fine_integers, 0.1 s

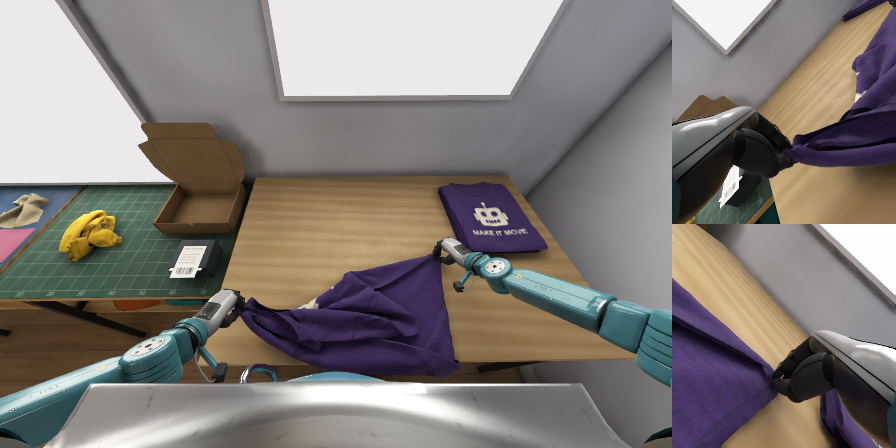R 499 -348 17, 27 8 -96, 93 25 28, 0, tips 16 42 123, 21 54 126, 5 53 125. L 288 246 105, 17 -3 -99, -97 15 -17, 0, tips 11 -43 123, 21 -55 125, 5 -57 125. Base. Head 0 52. Camera 115 0 688, 62 0 -79, 0 -100 0
49898,-34837,1708,17980,23458,3368,0,1558,4159,12295,2093,5389,12558,458,5340,12513,28752,24572,10550,-19691,22968,-2008,0,1072,-4310,12268,2089,-5492,12485,467,-5681,12525,0,0,0,-3,9077

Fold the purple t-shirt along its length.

49875,-34866,1576,17983,23461,3347,0,1570,3902,12419,2069,5310,12453,457,5349,12519,28649,24914,10219,-20249,22375,-1863,0,2028,-7775,10249,1949,-3097,11218,488,-4363,11822,-4,-11,0,0,9079
